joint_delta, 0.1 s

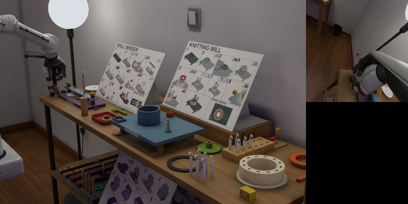R joints -31 9 106 20 42 -62, 516 376 40, 0 -1 -100, 47 88 -1, 29, tips 22 41 176, 34 91 178, 9 92 178, -14 57 93, -30 55 84. Torso joints 289. Base. Camera -296 -1737 638, 54 79 -30, 82 -57 -2

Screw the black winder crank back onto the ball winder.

R498506514519478492498t500503499i500498499m500498499r500499500l500501499 B500500500
